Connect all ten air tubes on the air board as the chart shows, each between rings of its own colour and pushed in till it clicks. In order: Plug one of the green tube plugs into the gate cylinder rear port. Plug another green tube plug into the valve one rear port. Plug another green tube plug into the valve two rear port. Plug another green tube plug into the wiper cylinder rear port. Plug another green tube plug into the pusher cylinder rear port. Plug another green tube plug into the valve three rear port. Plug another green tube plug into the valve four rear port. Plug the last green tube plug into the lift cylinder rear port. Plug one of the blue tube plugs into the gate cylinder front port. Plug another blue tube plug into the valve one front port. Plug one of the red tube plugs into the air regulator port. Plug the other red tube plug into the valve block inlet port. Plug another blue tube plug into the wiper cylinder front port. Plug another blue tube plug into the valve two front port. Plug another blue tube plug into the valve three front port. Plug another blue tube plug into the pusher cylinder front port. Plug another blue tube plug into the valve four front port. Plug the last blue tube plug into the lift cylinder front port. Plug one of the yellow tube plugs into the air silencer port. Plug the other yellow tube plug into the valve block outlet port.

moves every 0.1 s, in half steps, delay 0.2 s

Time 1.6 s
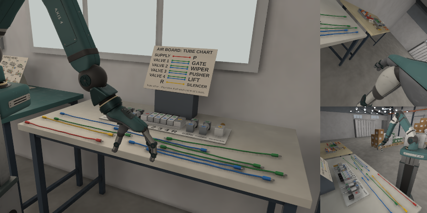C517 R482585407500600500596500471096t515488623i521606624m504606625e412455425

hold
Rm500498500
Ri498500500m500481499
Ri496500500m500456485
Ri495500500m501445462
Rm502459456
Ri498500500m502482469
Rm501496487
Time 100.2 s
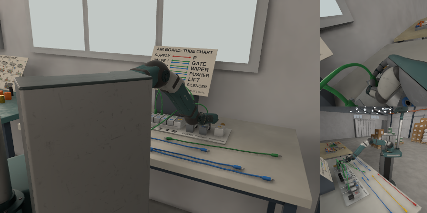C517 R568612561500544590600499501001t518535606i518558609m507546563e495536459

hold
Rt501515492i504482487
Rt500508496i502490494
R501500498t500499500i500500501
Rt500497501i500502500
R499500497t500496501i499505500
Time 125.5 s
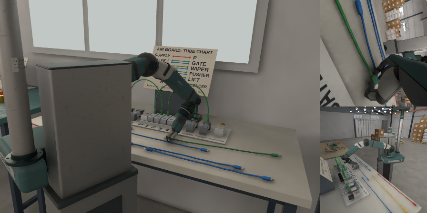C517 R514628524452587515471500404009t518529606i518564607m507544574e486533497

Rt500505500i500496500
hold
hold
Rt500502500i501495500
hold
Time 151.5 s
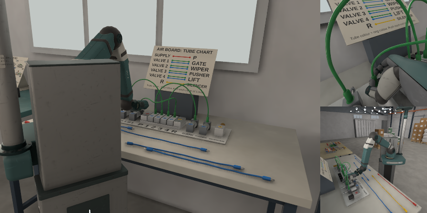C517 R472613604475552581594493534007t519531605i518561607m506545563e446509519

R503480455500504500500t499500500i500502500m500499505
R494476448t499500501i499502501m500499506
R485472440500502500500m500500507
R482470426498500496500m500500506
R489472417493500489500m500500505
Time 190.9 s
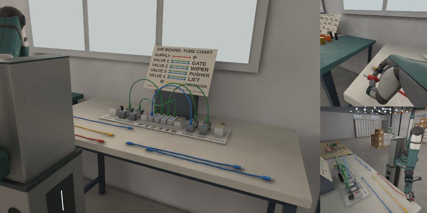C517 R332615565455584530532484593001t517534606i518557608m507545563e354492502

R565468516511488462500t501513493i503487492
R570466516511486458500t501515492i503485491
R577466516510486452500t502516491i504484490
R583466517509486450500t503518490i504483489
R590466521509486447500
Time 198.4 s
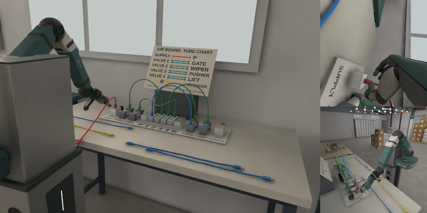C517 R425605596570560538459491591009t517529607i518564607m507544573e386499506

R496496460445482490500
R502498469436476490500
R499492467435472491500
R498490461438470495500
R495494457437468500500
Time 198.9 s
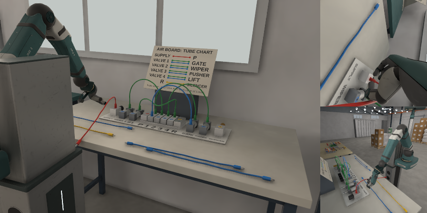C517 R423603584571567523446530579009t517529607i518564607m507544574e383490497

R495500457440466503500
R498506457440464506500
R498514457443464510500
R499522460445462514500
R499528460445462518500
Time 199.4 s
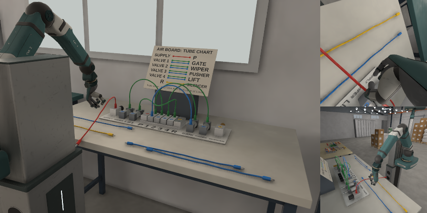C517 R421603572566575505427561532009t517529607i518564607m507544574e384492499

R498526461447464522500
R496520467456468523500
R497512475465476519500
R497506486481488512500
R498502496493496503500
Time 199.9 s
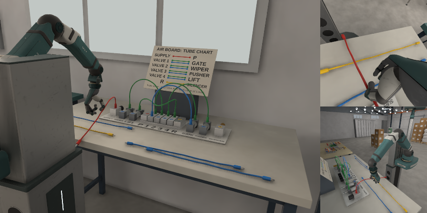C517 R420610561552585487415548476009t517529607i518564607m507544574e389503509

R498500499
hold
B501500500
B507500498
B518500495
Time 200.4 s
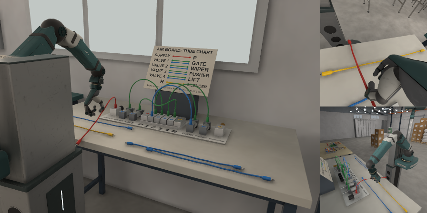C517 R419610560550585486415546473009t517529607i518564607m507544574e389504510

B532500491
B544499487
B553499484
B558499484
B562499484
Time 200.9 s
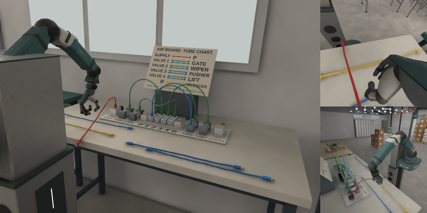C517 R409610564550585484414546476009t517529607i518564607m507544574e374504516

B562499483
B559499484
B552499486
B544500488
B533500492
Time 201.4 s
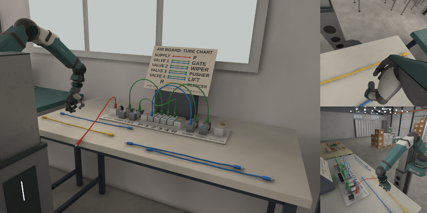C517 R383610574549585481413546482009t517529607i518564607m507544574e349504527

B520500494
B507500495
B501500491
B500500480
B502500466
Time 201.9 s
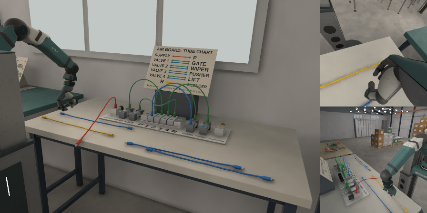C517 R378610576548585480412546484009t517529607i518564607m507544574e342504530

R501500498500500500500 B503500454
B504500444
B505500435
B506500429
R500500500 B506500426
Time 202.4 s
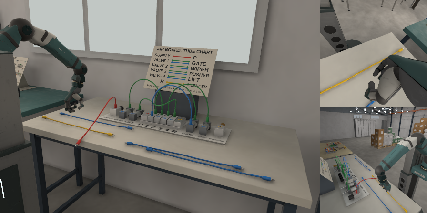C517 R393610567544585473411546498009t517529607i518564607m507544574e352504527

B505499424
B505499425
B505499429
B505500435
B505500442
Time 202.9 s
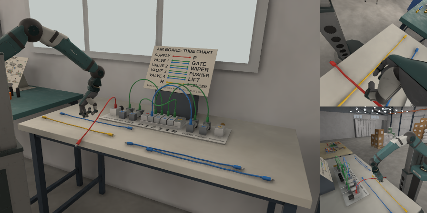C517 R416610545535585461414546523009t517529607i518564607m507544574e365504518

B504500452
B503500463
R499500502 B502500476
B501500489
R498500503
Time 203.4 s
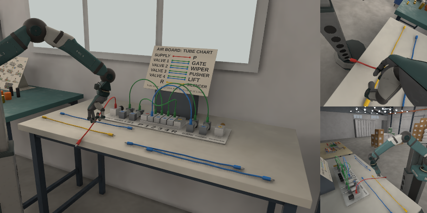C517 R428610527527585455420546539009t517529607i518564607m507544574e371504511

hold
hold
hold
R492502493498496508500
R483506485497490517500
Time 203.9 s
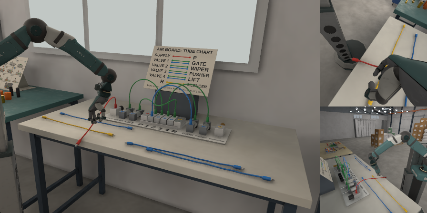C517 R428610527527585455420546539009t517529607i518564607m507544574e371504511

R477510477496486526500
R472514474495484532500
R471518475497484533500
R471522475497484533500
R473526475499486532500
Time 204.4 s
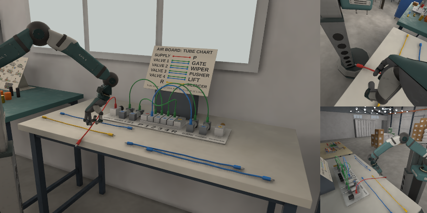C517 R422613522514588455408529528009t517529607i518564607m507544574e376510511

R475528476500488531500
R478524482499492525500
R484518488500494519500
R490510494500496512500
hold
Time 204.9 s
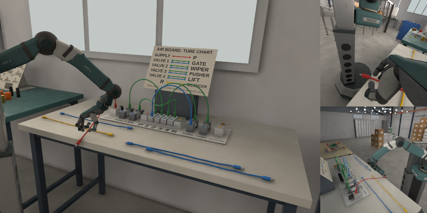C517 R414620516494589455401502517009t517529607i518564607m507544574e382518512

hold
R500500500
R500500500499502497500
R498496508495508485500
R492488516490516473500
R488480523489526461500
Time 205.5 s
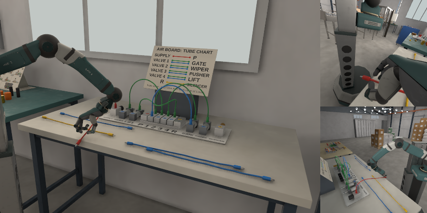C517 R413620516495589454402504519009t517529607i518564607m507544574e381518512

R485478528489534452500
R484476530491540448500
R482474529497542451500
R481478528500544453500
R479484527506546455500
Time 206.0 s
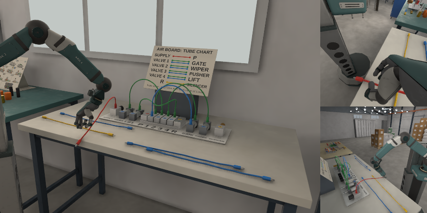C517 R410615523514582445420542543009t517529607i518564607m507544574e367500512

R478490529510546457500
R476494528515548460500
R478498529520548463500
R480502530523548465500
R479504532529548468500
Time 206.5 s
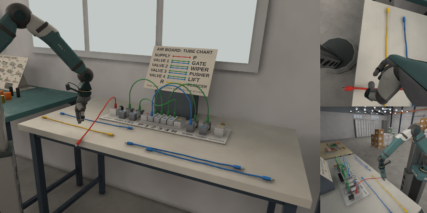C517 R404612532521580444473560576009t517529607i518564607m507544574e353488509

R478506533532548470500
R475504534537548473500
R475502534539546477500
R473496533543544479500
R473490530545540483500
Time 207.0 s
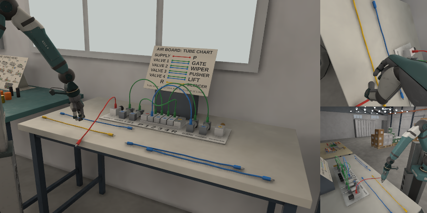C517 R399613540521588458521537590009t517529607i518564607m507544574e343482506

R476486525540532487500
R480486518533524492500
R488494512519514495500
hold
R499500502
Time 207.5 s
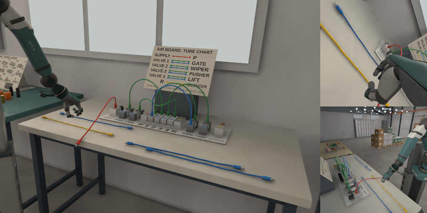C517 R393610547523596485552501586009t517529607i518564607m507544574e338479505

hold
R497500501
B492500503
B479500508
R502500497500500500500 B465500515
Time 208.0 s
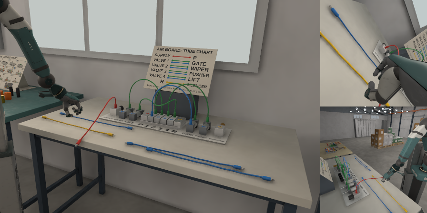C517 R393610548524596485552500586009t517529607i518564607m507544574e338479504

B454499521
B445499525
B441499525
B441499526
B445499525
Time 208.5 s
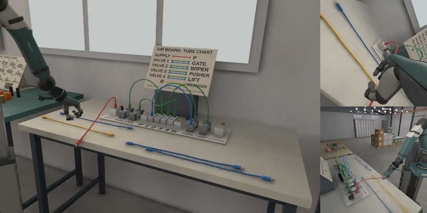C517 R399610533525596487546500589009t517529607i518564607m507544574e349480483

B452499521
B463499516
R499500502 B477499510
B491500503
hold
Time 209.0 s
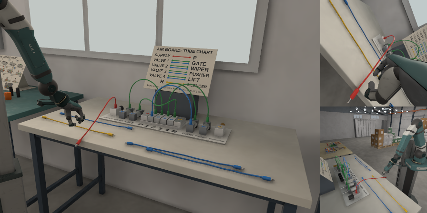C517 R406610517526596490539500592009t517529607i518564607m507544574e359480466

hold
hold
hold
hold
R500504500
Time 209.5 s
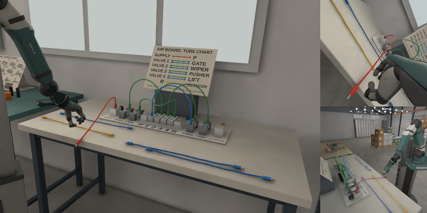C517 R407610516526596489538500592009t517529607i518564607m507544574e359480466

R502522501
R502544501
R502562501
R503566502
R508554498499500497500
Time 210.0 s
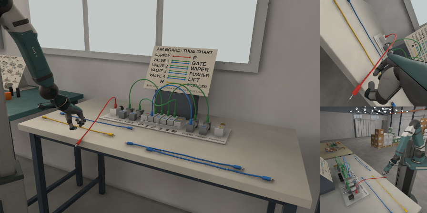C517 R407619516526596489539500592009t517529607i518564607m507544574e366484472

R515538495499498495500
R526518495496494491500
R537506497496492488500
R544502501495492485500
R546502502497492486500i499501502
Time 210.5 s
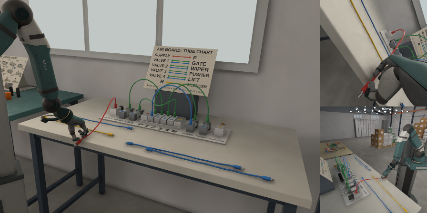C517 R412627516531594488536500593009t517530606i518563607m507544574e374491478

R548500501497496489500i500501501
R552504503498500492500t499502500i500501501
R554506507499502495500
R552502503499504497500
R554504504501506498500
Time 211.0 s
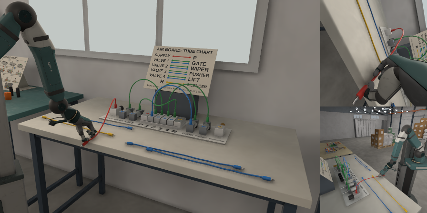C517 R424627515540591485533501594010t519529606i518564608m507544574e378493477

R554506504501508498500
R554506507502508497500t498503500i500500499
R548506501500506500500
R547506500500506500500i499501500
R548504498501506498500
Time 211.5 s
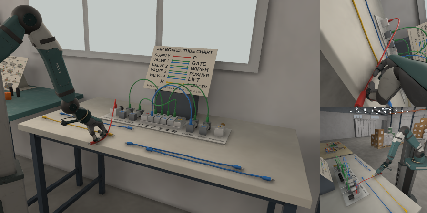C517 R437627516539590483539501592009t517530606i518564607m507544574e383496476

R549504499501506498500
R548504498500506500500
R548504498500506500500i500500501
R548504498500506500500t501499501
R546504497500506500500
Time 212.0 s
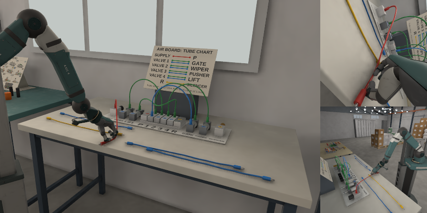C517 R449627516539590481543500590008t517531606i518565607m507544574e387499475

R544502496500506500500
R534494497t501499501
R515484498t501498501i499500501
R495466497
R479452499501498498500i500499500
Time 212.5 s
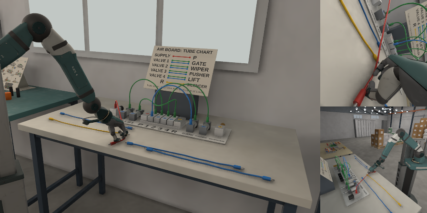C517 R459626516538590480547500588009t518530607i518565608m507544574e390501474

R471446501t499500499
R469452500500496500500i500500499
R479472499
hold
R500500500
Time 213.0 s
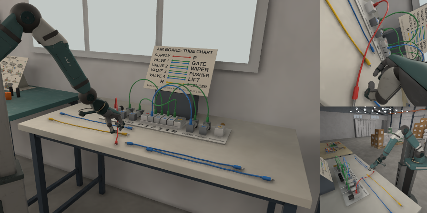C517 R453614515539590481545500589009t517529606i518564608m507544574e381492471

hold
R500498500497498501500
R496498507488490504500
R491496515477478507500
R482492522466466510500
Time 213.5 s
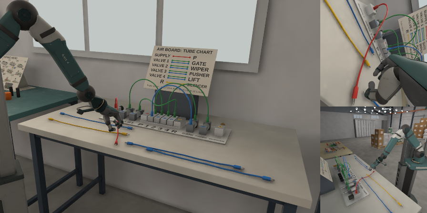C517 R452613516538590479542504591009t517529606i518565608m507544574e381492471

R476486525461456511500
R471480525460452513500
R469476524460450516500
R468476523462450517500
R468480523465450519500
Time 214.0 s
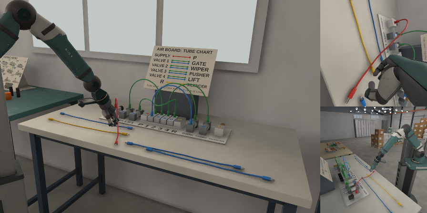C517 R446609521541584464501539592009t517529606i518565608m507544574e378491474

R469486521467448520500
R469490521469446521500
R469496521470446522500
R470502519471448525500
R470510519473448526500
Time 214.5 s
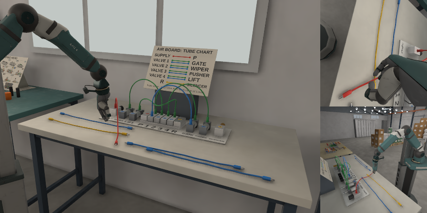C517 R438605527546580460451560564009t517529606i518565608m507544574e378496481

R470516519475446527500
R467518520478446529500
R468518518480448530500
R472514516484458527500
R478510513488468521500
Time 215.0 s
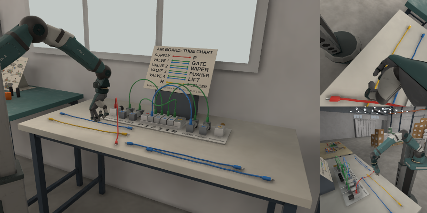C517 R430608532544582465418553521009t517529606i518565608m507544574e381507492

R487506506493482512500
hold
R500500500500500500500
hold
B500500499
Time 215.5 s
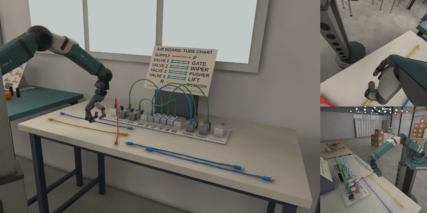C517 R426610534540585467409542499009t517529606i518565608m507544574e382511495

B500500491
B500500476
R504498498 B500500460
B500500447
B500500437
R501500498 B500500432
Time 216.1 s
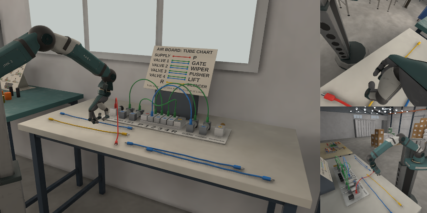C517 R437610524536585463410542509009t517529606i518565608m507544574e389511491

B500500432
B500500436
B500500445
B500500458
R499500502 B500500474
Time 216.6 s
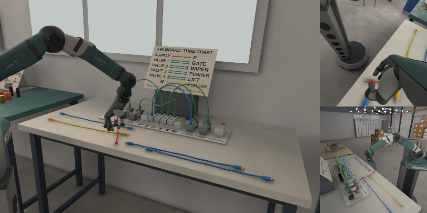C517 R458610499526585455415542531009t517529606i518565608m507544574e403511478

B502500488
R498500503 B511500487
B526499474
B537499461
B540499459
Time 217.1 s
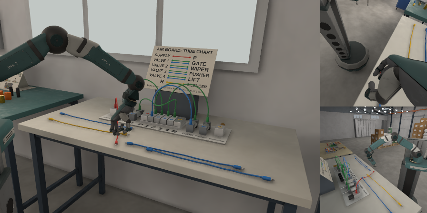C517 R461610494523585453417542537009t517529606i518565608m507544574e406511478

B532499466
B517500480
hold
hold
hold
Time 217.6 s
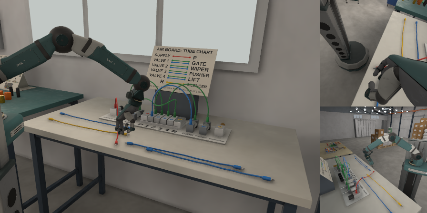C517 R465610496518585451422543546009t517529606i518565608m507544574e408511485

hold
hold
hold
R495502509501492505500
R490504520500482512500
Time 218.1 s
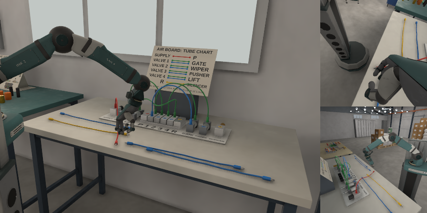C517 R465610496518585451422542546009t517529606i518565608m507544574e407511485

R486506531501476517500
R483508536502470520500
R483510536503468523500
R483514536503468523500
R483518536503470523500
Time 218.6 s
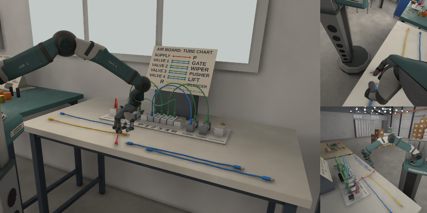C517 R462612503515588456409530529009t517529606i518565608m507544574e409518491

R483520536503472523500
R482524534503474523500
R481524531503474523500
R486520524503480518500
R489516519503486514500
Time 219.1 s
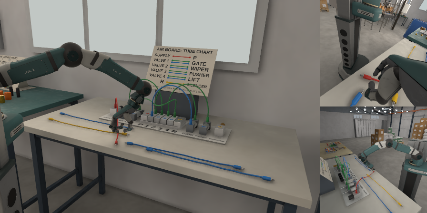C517 R457617513507592462400509503009t517529606i518565608m507544574e411530499

R494510510502492508500
hold
hold
hold
R481492524502496492500
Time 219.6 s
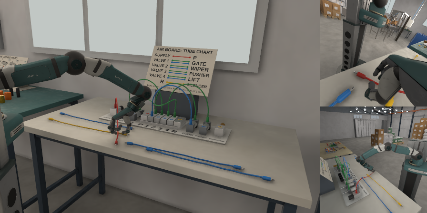C517 R455620516502593464400500494009t517529606i518565608m507544574e412535501

R463484550507490485500
R440476569511484478500
R422472575513480475500
R410470572514480476500
R404470563516480477500
